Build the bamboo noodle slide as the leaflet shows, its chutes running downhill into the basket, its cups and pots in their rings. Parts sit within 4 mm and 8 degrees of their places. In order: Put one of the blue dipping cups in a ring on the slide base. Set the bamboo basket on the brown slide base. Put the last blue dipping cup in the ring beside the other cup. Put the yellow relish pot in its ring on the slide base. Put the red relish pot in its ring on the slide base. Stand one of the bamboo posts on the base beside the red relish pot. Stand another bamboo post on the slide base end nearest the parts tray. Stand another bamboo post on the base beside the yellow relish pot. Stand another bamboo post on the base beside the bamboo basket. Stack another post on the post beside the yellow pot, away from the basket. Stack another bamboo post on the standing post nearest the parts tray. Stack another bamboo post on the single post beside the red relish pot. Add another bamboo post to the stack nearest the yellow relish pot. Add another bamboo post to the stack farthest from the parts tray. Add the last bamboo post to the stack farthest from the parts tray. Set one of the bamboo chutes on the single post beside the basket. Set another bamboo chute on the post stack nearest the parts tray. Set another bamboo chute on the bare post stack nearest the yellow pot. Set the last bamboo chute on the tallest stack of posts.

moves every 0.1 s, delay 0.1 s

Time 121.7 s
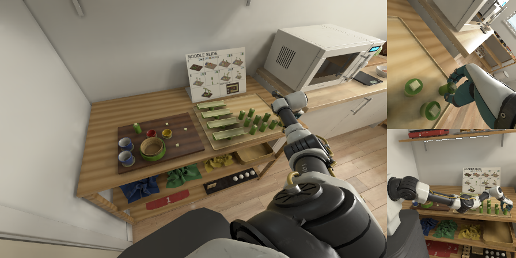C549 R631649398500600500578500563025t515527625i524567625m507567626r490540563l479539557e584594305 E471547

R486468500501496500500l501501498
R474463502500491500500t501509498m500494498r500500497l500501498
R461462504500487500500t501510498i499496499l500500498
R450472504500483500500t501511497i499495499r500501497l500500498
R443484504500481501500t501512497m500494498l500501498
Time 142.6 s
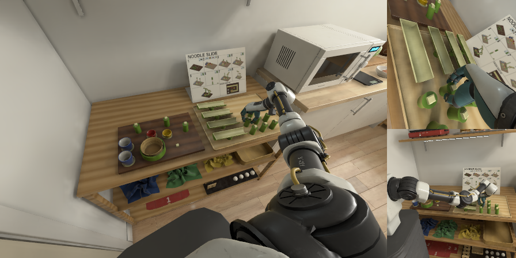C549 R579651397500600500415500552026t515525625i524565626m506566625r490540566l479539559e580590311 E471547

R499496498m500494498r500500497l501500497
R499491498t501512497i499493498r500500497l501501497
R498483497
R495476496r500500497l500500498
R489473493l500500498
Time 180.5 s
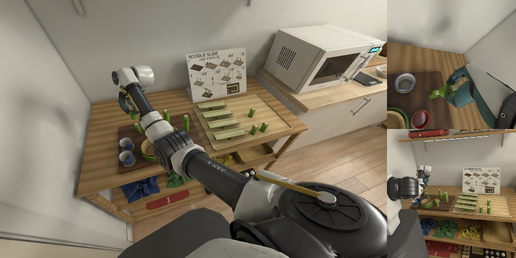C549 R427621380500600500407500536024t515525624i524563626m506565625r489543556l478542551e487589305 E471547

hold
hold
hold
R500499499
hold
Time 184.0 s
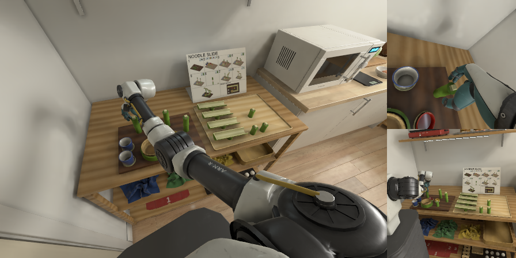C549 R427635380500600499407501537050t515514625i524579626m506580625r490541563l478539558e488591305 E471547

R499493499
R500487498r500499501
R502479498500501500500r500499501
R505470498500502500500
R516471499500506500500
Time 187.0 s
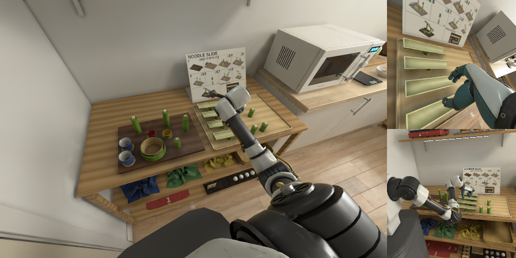C549 R551633385499600500541501591050t515514625i524579626m506580625r490540566l478539559e571615294 E471547

R553505501500521499500
R553505501500521499500
R553505501500520500500
R554505501500520500500
R550504501500519500500
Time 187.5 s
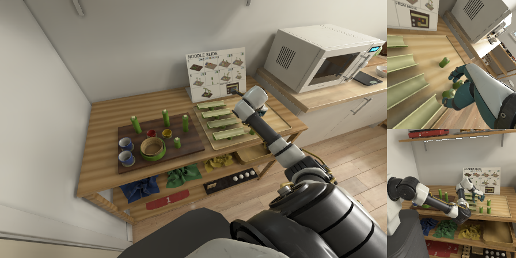C549 R578636386499600500570500571050t515514625i524579626m506580625r490540566l478539559e587603293 E471547

R544503501500517499500
R535502500500513499500
R526501500500510499500
R517500499500507500500
hold
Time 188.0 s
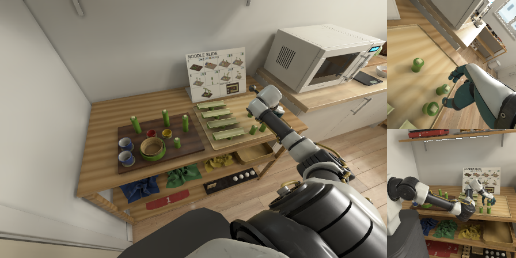C549 R598639387500600500586500550050t515514625i524579626m506580625r490540566l478539559e592597294 E471547

R501498499
hold
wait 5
R498498499
hold
hold
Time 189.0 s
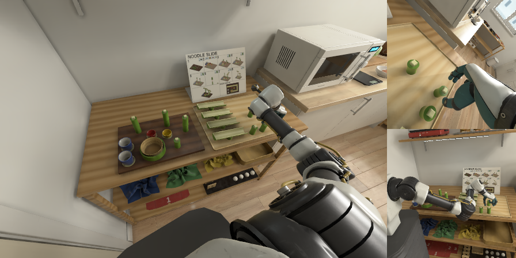C549 R600639387499600500588501548050t515514625i524579626m506580625r490540566l478539559e592597294 E471547

hold
R500506499t500505500i500495500m500495500
R501515500500500499500
R501522500t500505500i500494500m500495500
R500522499t500505500i500494500m500495500
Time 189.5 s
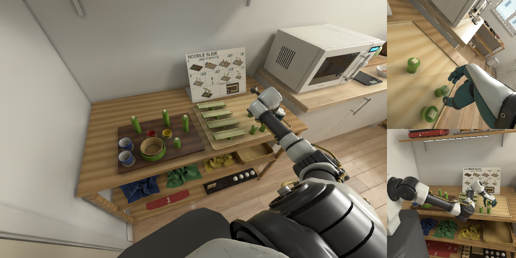C549 R600643387500600500588500548042t515518625i524575626m506575625r490540566l478539559e590599294 E471547

R499518499t500505500i500494500m500495500
R499513499t500505500i500493500m500495500
R499506499t500505500i500493500m500495500
Rt500506500i500493500m500495500
Rt500501499i500498499m500495500
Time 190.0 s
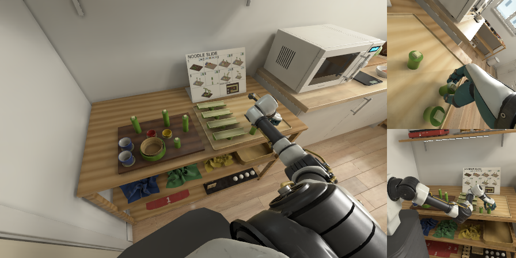C549 R600651387500600500588500548027t515525625i524566626m506568625r490540566l478539559e586604294 E471547

Rt500503499i500496499m500499500
R500499499t501508498i499495499m500499499r500500499
Rt501513497i499493498m500497498r500500497l501500498
Rt501515497i499493498m500495498
R499497499r500500497l501501497
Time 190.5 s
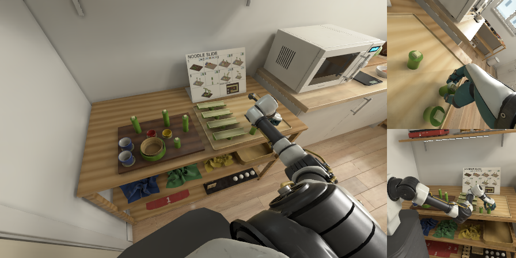C549 R600651387500600500588500548025t515525624i524564626m506566625r490540564l479539558e586604294 E471547

R499491499r500500497
R498484499500499500500i498492498r500500497l500500498
R493475499500497500500r500500497l500500498
R486468499500495500500
R474462500500492500500t502513497r500501497l500501498
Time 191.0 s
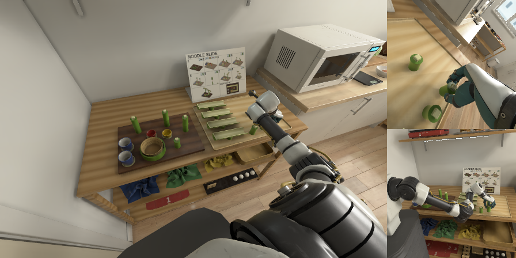C549 R599644387500600500587500550024t515526625i524564626m506566625r490540560l479540554e588601294 E471547

R462461501500488500500
R452469502500485500500
R446479502500482500500r500501498l500501498
R443486501500481500500
R442487501500481500500
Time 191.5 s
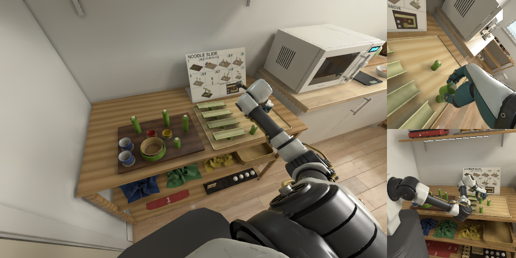C549 R578630388501600500572500569024t515526625i524565626m506566625r490541557l478542552e586602296 E471547

R442487502500481500500r499502499
R443488502500481501500
R443488502500481501500
R443488501500482500500
R442487501500481500500
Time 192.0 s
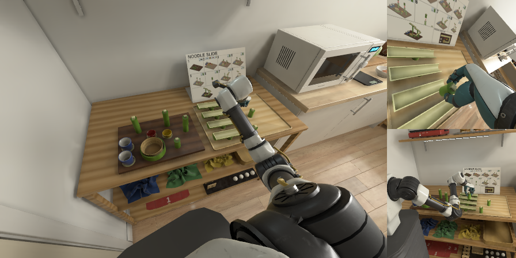C549 R550625389500600500546500589024t515526625i524565626m506566625r490543556l478542551e566612300 E471547

R442488501500481500500
R443488501500481500500
R443488501500481500500
R443487501500481501500
R442487501501481501500
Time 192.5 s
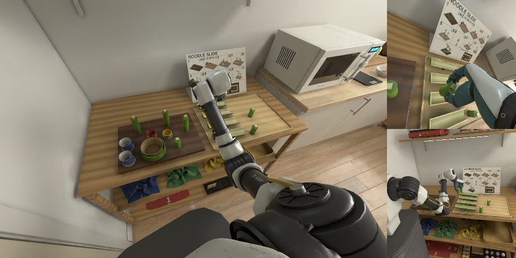C549 R522620391501600500516500599024t515526625i524565626m506566625r490543556l478542551e541616303 E471547

R443487501501481501500
R443487501500481500500
R444487501500482500500
R443488501500481500500
R443488501501481500500
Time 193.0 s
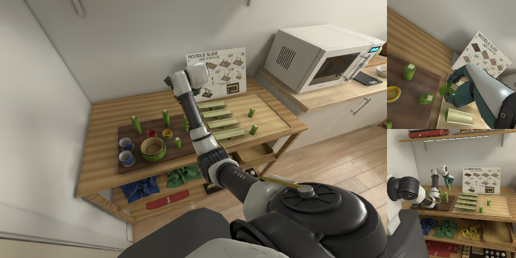C549 R496615392500600500486500599024t515526625i524565626m506566625r490543556l478542551e518612306 E471547

R444488501500482500500
R450488500500484501500
R457489500500486501500
R468492500501489501500
R476494500501492500500
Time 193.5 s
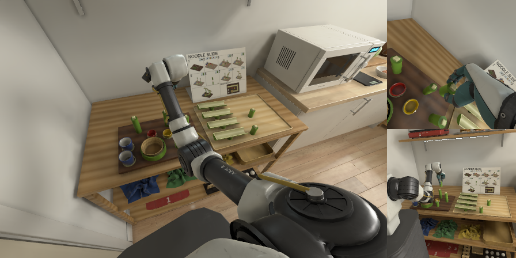C549 R469610393500600500456500590024t515526625i524565626m506566625r490543556l478542551e503602307 E471547

R488496499500496500500
hold
hold
hold
hold
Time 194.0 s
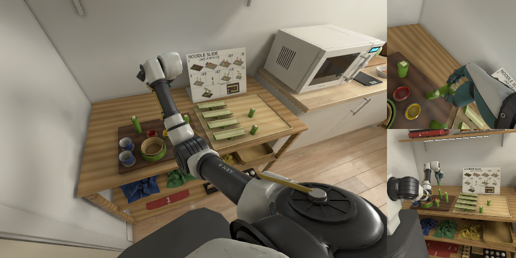C549 R465609393500600500452500588024t515526625i524565626m506566625r490543556l478542551e500599308 E471547

R499504498501499501500
R499511498
R499516498500499501500
R499517498500499501500
R499516498
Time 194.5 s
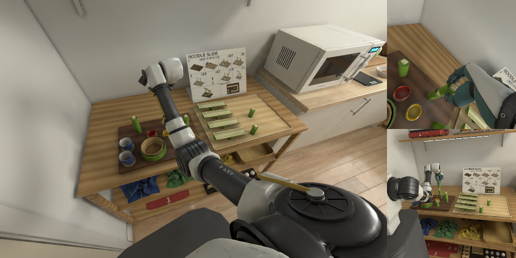C549 R464614393499600500451499587024t515526625i524565626m506566625r490543556l478542551e501602306 E471547

R499513498
R499509499
R499507499
R500506499
R500505498
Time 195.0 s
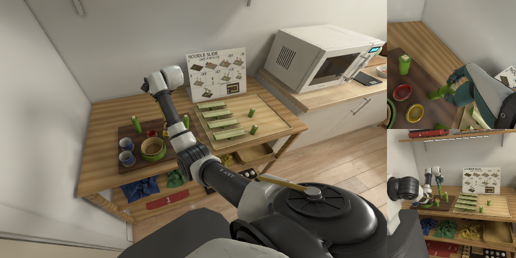C549 R464620393498600500450499587024t515526625i524565626m506566625r490543556l478542551e502604305 E471547

R500505498
R500503498
R500501499
R499499499
hold
hold
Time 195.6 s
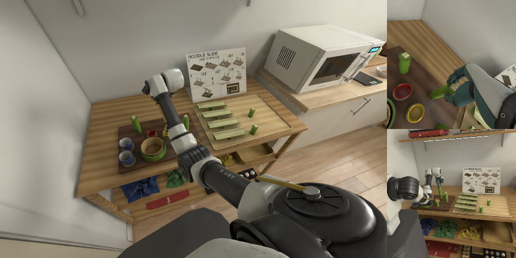C549 R464622393498600500450499587024t515526625i524564626m506566625r490543556l478542551e502606304 E471547

Rt501507499i499496499m500498499
Rt501500500i500500501m500499500
Rt500498500i500502500m500502500
Rt500496500i500504500m500504500
Rt500491500i500513499m500511500r500499502l500499501
Rt500489499i500514499m500512500r501496504l501498505
Rt500493499i500510499m500508500r500499505l500499503
Ri500503500r500499503l501498503
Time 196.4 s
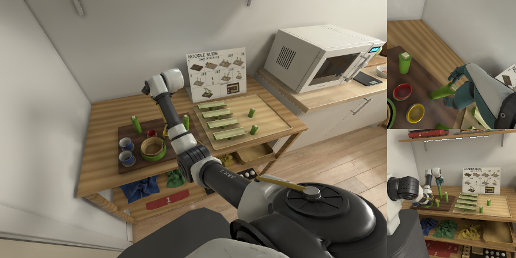C549 R464623393498600500450499587048t515515624i524578626m506578625r490541559l478540554e502606304 E471547

Rr500501504l501498503
hold
Rt500500501r500501503l500500502
R500497499r500500502l500500502
R500494499
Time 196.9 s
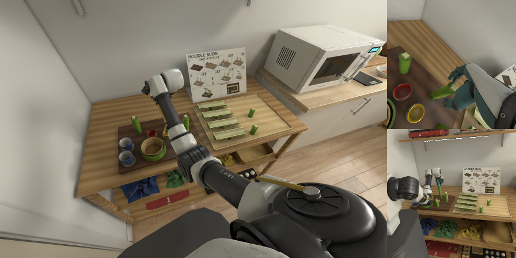C549 R464622393498600500450499587051t515514624i524580626m506579625r490541564l479539558e502606304 E471547

R500487499r500499501l500500501
R503480499r500499501
R510474500500501500500r500499501
R523479503500504500500
R540492506500507500500
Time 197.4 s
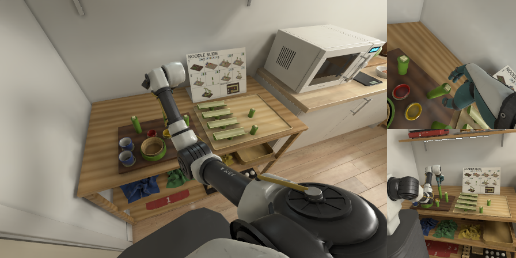C549 R467615393498600501451499587050t515514625i524580626m506579625r490540566l478538559e503604306 E471547

R552506508499508500500
R557510509500509500500
R556510509500509499500
R556510509500509499500
R555510509500509499500
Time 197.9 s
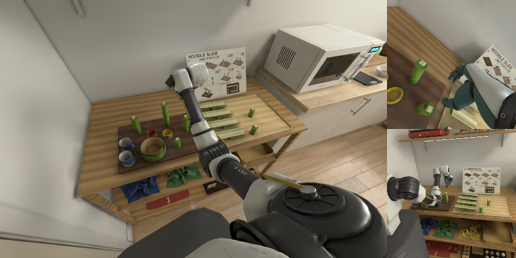C549 R492618398499600500464499593050t515514625i524580626m506579625r490540566l478538559e519609309 E471547

R556510509500510500500
R555510509500510500500
R556510510500509500500
R555510509500509499500
R556510509500509499500
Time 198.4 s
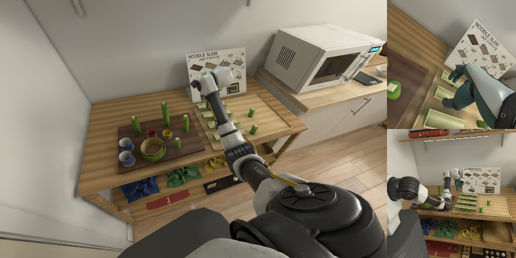C549 R517624403499600500478499598050t515514625i524580626m506579625r490540566l478538559e541610310 E471547

R555510509500509500500
R556510509500509500500
R555509509500509500500
R556510509500510499500
R556509510501510499500
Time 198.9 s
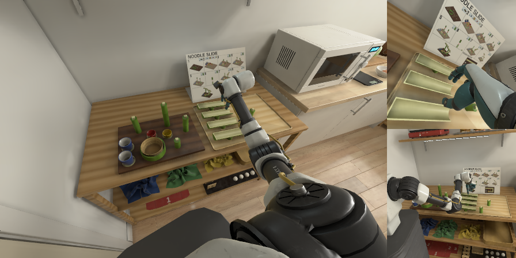C549 R547630408499600500495500600050t515514625i524580626m506579625r490540566l478538559e561607309 E471547

R556510509500509499500
R555509509500509500500
R555509509500509500500
R552509508501509500500
R546508507501508499500
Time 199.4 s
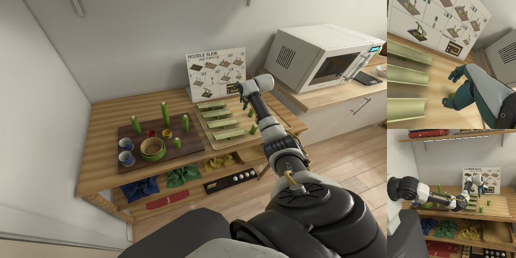C549 R575636414499600499511501599050t515514625i524580626m506579625r490540566l478538559e571600310 E471547

R536505505501506499500
R526503504500504499500
R516501502500503500500
R507500500
hold
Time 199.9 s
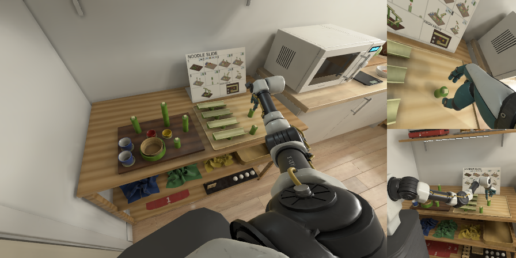C549 R590639417499600500519501598050t515514625i524580626m506579625r490540566l478538559e571594313 E471547

hold
hold
hold
R499497497
hold
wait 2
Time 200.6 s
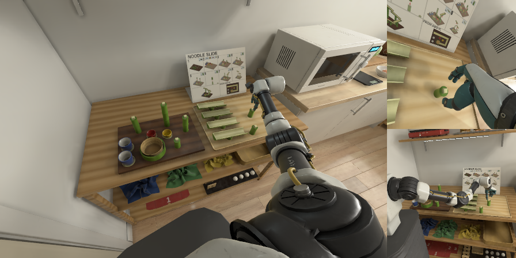C549 R590639417499600500519500598050t515514625i524580626m506579625r490540566l478538559e572594313 E471547

R500506498500500499500t500505499i500494499m500495500
R500514498
R499521498t500505500i500495500m500495500
R500521498t500504500i500496500m500495500
R500519498i500496500m500495500
R499513498t500504500i500495500m500495500
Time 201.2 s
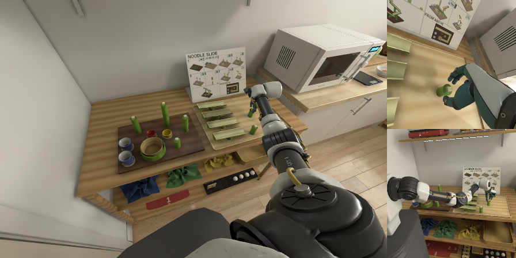C549 R590647416500600499519501598038t515519624i524573625m506573625r490540566l478538559e569596314 E471547

R499506498t500504500i500496500m500495500
Rt500504500i500496500m500495500
Rt500504500i500496500m500495500
Rt500499500i500496500m500501500
Ri500495500m500501500
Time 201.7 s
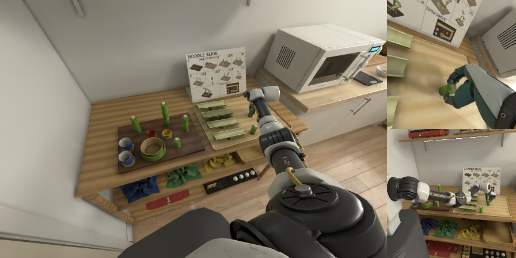C549 R590651417500600500519500598028t515524624i524567625m506566626r490540566l478538559e567596314 E471547

Rt500505499i499499500m500497499
Rt501511498i499499499m500494498r500501498l501501498
R499496498t501509498m500496499r500500497
R498490498t501508499i500498499l501501497
R497483497500499500500t500508499i500496499m500496499r500500497
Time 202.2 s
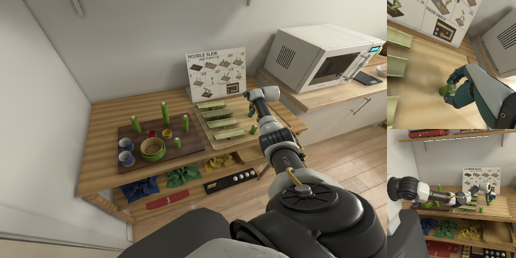C549 R590651417500600500519500598026t515524624i524566625m506565625r490541565l479539558e567596314 E471547

R489478495500497500500r500500497l500500498
R479476493500494500500r500500497l500500498
R463477490500490500500t500508498m499495498r500500497l500500498
R451477488500487500500i499498500l500501498
R444479486500485500500t500509498m500494498r500501497l500501498
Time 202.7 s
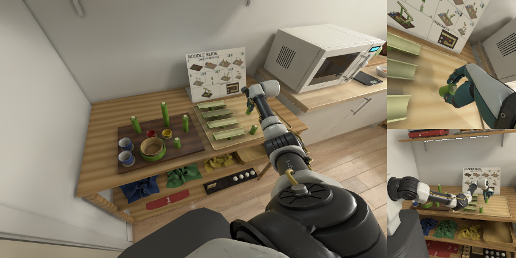C549 R582642415501600500512500599025t516525624i524564625m506566626r491540560l479540554e571598310 E471547

R442479486500484500500t500510498i499498500m500492498l500501498
R442479486500484500500i500498499m500492497
R443479486500485501500t500511498i500497499m500491497r499501499l500501499
R443479486500485501500
R443479486500484501500
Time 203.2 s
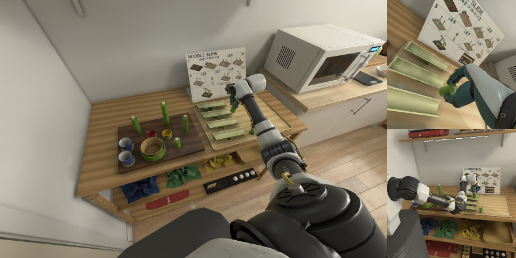C549 R555632408501600500486500599023t516526624i523563625m506566626r490541557l478541551e569604307 E471547

R443479487500484500500i500498500r500502499
R443479486500484500500
R443478486499485500500
R443478486499485501500
R443479487500484500500
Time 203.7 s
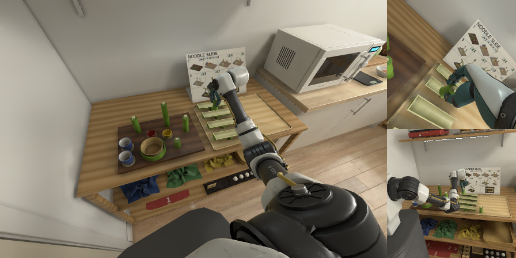C549 R527623402501600500460500592023t516526624i524563625m506566626r490543556l478542551e554608310 E471547

R443479486500484500500
R443479486500484500500
R443478486500485501500
R443479486500485501500
R444479486500485500500
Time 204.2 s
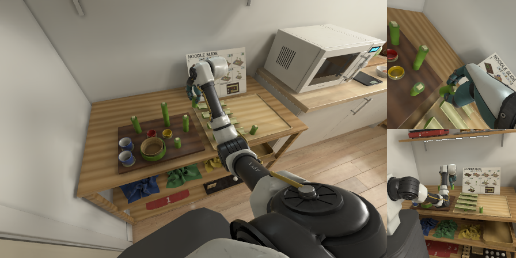C549 R502614397501600500439500579023t516526624i524563625m506566626r490543556l478542551e532607313 E471547

R443480486500484500500t499511497i499499499m499490496
R443480486500484500500
R443484486500484500500
R442490486500484500500
R441498485500484500500
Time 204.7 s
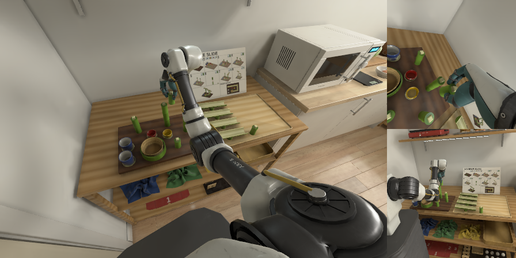C549 R471604390501600500419500558023t516526624i523563625m506566626r490543556l478542551e510599314 E471547

R441503485500485501500
R441506485500484501500
R442506486501484501500
R448505487501486500500
R456505489501488500500t498510497
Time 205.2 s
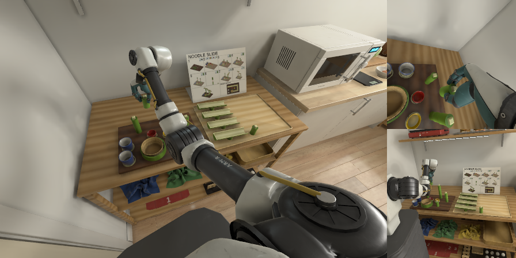C549 R442606383500600500406500534023t516526624i523563625m506566626r490543556l478542551e493589311 E471547

R468503492500491500500
R477502494500494501500
R488499496
hold
R499498498501500500500
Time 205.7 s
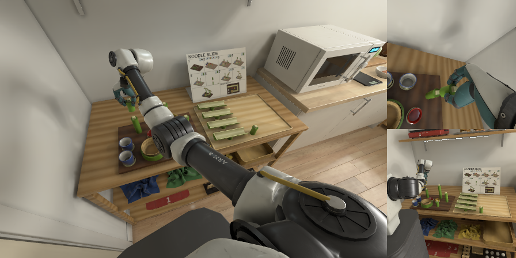C549 R427609380500600500402500520023t515526624i523563624m506566626r490543556l478542551e487580310 E471547

R500499498
hold
R500502498
R499507497502501500500
R498514495504502499500
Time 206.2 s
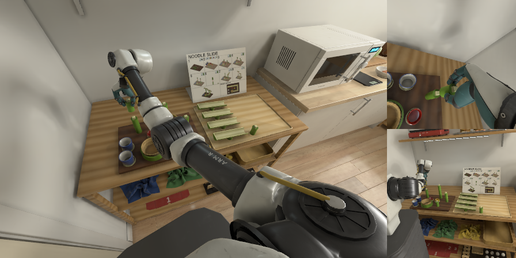C549 R427609380500600501402500520023t515526624i523563624m506566626r490543556l478542551e487581310 E471547

R497517494505502499500
R497518495
R498515497502501500500
R500512499
R500509499
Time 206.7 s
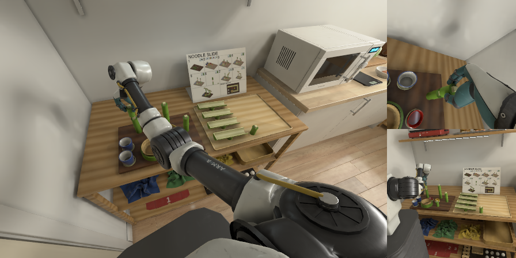C549 R426617379501600506403500522023t515526624i523563624m506566626r490543556l478542551e486587306 E471547

R500506499
R500506498t499510498i500497500
R500504498
R500504498
R500502499
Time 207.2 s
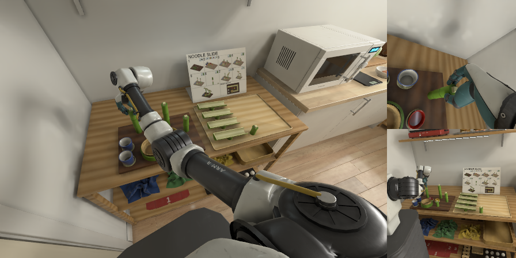C549 R426622379501600506403499523023t515525624i523561625m506566625r490543556l478542551e486589305 E471547

hold
hold
hold
R500499499
hold
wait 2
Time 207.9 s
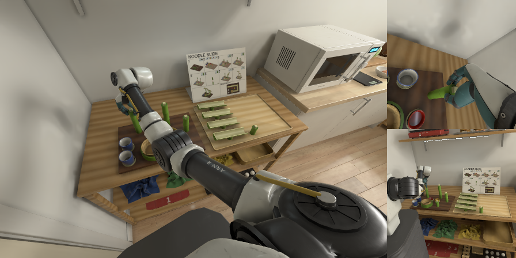C549 R426622379501600506403499523023t514525624i523561625m506565625r490543556l478542551e486589305 E471547

Rt500507499m500494498
R500500498t500501500i500499500m500499500
R500501498t500498500i500502500m500502500
Rt500497500i500504500m500504500
Rt500493500i500512501m500509500r500499501l500499501
Rt500489500i500516501m500513500r500500503l500500503
Rt500493500m500509500r500499504l501498505
